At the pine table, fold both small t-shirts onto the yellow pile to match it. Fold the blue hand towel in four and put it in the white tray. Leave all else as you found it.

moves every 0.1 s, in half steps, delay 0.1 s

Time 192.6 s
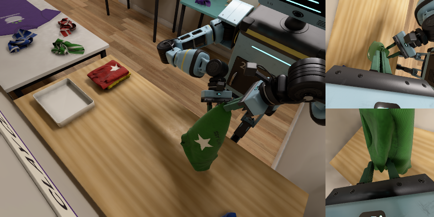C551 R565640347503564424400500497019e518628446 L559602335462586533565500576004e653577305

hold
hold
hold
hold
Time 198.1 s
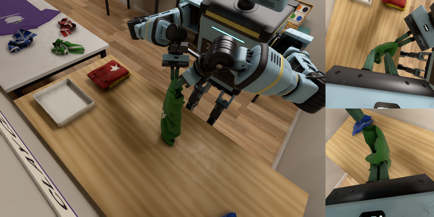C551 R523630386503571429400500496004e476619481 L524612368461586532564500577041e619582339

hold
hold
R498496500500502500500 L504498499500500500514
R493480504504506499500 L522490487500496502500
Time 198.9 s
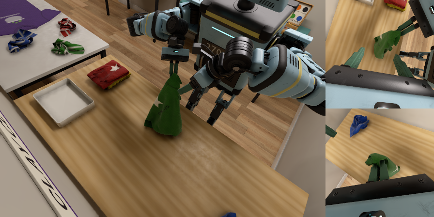C551 R520621388497574433400500504004e475612478 L534607362457585531560500580094e631582336

R483454508508512500500 L549478468503492504516
R483454508508512500500 L549476468503494504500
R483454508508512498500 L551482469502494502500
R484454499508512498500 L552500473502494502500e561504498
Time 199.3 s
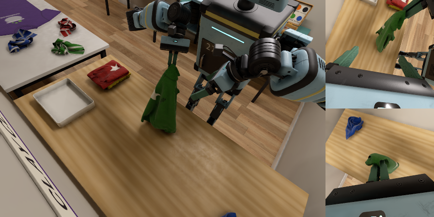C551 R516611389492578438401500513004e475604475 L544602355454583531555500583110e642583335

R486456493508512498500 L551522477502494502500e559512498
R487458488506512499500 L549532480500494502500
R487458488506512499500 L549534480500494500500
R486456491506512499500 L549532480500492500500
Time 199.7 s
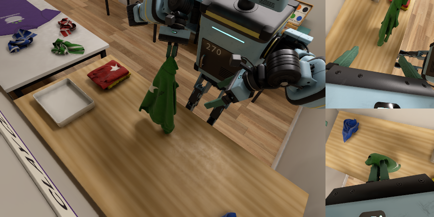C551 R513602387488581443402501522004e477596470 L555608351451582529551500586110e655586335

R486458491506512499500 L549532480500494502500
R486458491506512499500e511456485 L551534479502494502500
R488458490506512499500e511444494 L551532477502494502500
R486456491504512499500e513448493 L549534478500494500500
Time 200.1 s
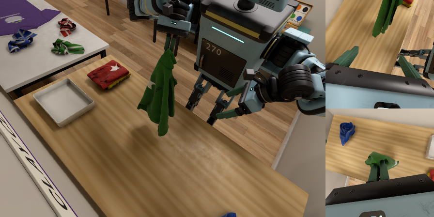C551 R511593385484584448405501530004e480586467 L566615346449581528547500588110e668591336

R486458491506512499500e515450493 L549532480500494500500
R488458490506512499500e517444494 L549534480500494500500
R488460490504512499500e516446499 L547530480500494502500
R493474493502508500500e512466498 L530520488
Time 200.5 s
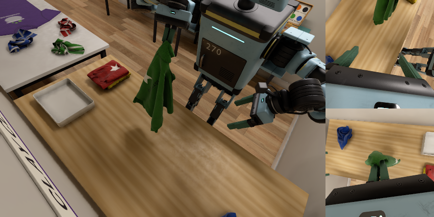C551 R508584383481586453408500538004e483575466 L576622342447581525543500590110e680595340

Re504486501
R498500500500500500500
hold
hold
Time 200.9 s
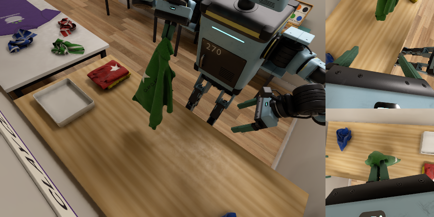C551 R507583383480586454408500539004e484574466 L578623341447581525543500590110e681595341

hold
R500498500
hold
hold
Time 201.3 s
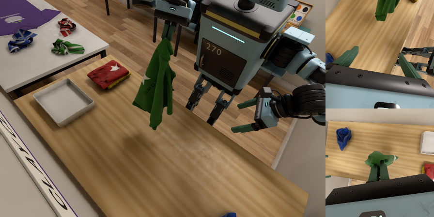C551 R507583383480586454408500539004e484574466 L578623341447581525543500590110e681595341

hold
hold
hold
hold
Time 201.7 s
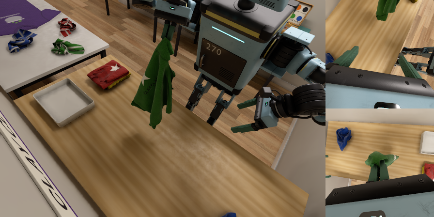C551 R507583383480586454408500539004e484574466 L578623341447581525543500590110e681595341

hold
hold
hold
hold
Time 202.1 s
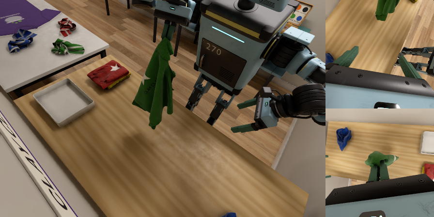C551 R507583383480586454408500539004e484574466 L578623341447581525543500590110e681595341

hold
hold
hold
hold
hold
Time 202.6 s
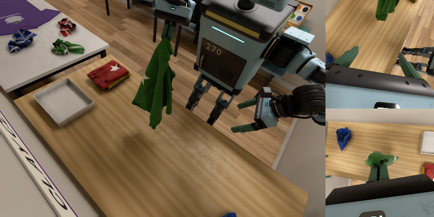C551 R507583383480586454408500539004e484574466 L578623341447581525543500590110e681595341

hold
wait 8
R500500500500510500500 L486510509502502502496
R500500498500518500500e507484496 L471520518503504504491
R500500498500520500500 L464524522503506504500
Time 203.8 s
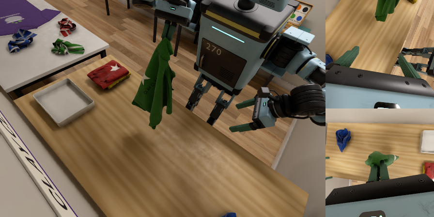C551 R507583383477586455411500545004e484572465 L575625343446580527544500590101e679596340

R498500500500520500500e510476500 L464522522503506504495
R498498500500520500500 L464522522503504505500
R500498500500522500500e512474500 L464524522503504505496
R500502500500522500500 L464526524503506504500
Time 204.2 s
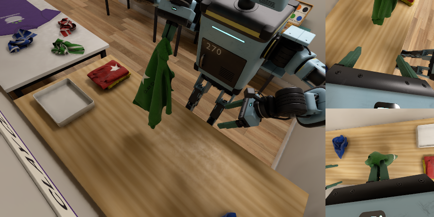C551 R507583383471587459419500558004e487568465 L567630348445578531548499588092e673598338

R500500500500520500500e514472499 L466522521503506504495
R500498500500520500500 L466520521503506505500
R500498500500520500500e514476499 L464522522501504506496
R500502500500520500500 L464526522501504504500
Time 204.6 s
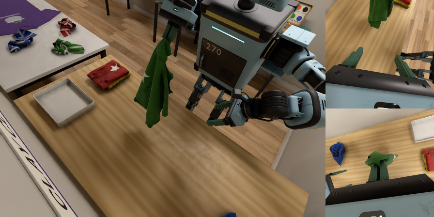C551 R507583383465587464428500570004e489563465 L559635353444575534551499586083e667600336

R500498500500520502500e515478495 L464522522503506504495e468506492
R500500500500522502500 L466524521503506505500e472508493
R500498500500522500500e518476496 L466522521503506505496
R500500500500520500500 L466522523503506504500
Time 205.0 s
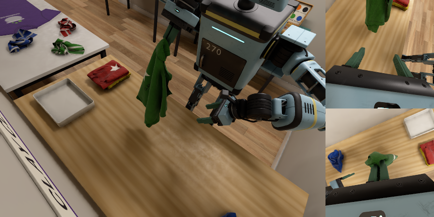C551 R507583383460586470440500580004e493558463 L551640357443573538555499583074e660602334

R500498502500520500500e518478498 L464520522503504504495
R500502500500520500500 L464524522503504505500
R502500500500520500500e521478494 L466524521503506505496
R502496500500520500500 L466520521501506506500
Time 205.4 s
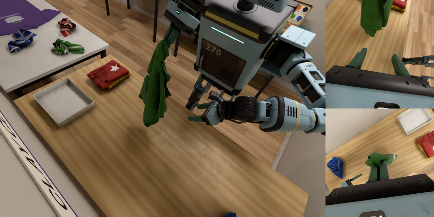C551 R507583383456586476452500588004e497554462 L544645362442570542559499581065e652606333

R500498502500522500500e521480494 L466524521503504504495
R500504500500522500500 L464526522503504504500
R500498500498520500500e520480498 L465520519503504505500
R500500502500512500500 L480512514
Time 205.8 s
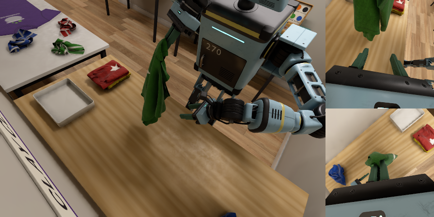C551 R507583383453587483466500594004e501551461 L536650367442567546561500579060e645610334

L495504505
hold
hold
hold
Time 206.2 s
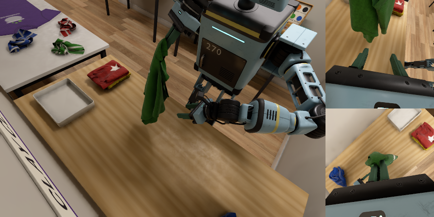C551 R507583383452586484468500595004e502550461 L535650367441567546561500579060e644610334

hold
R500500500 L500498498
hold
hold
hold
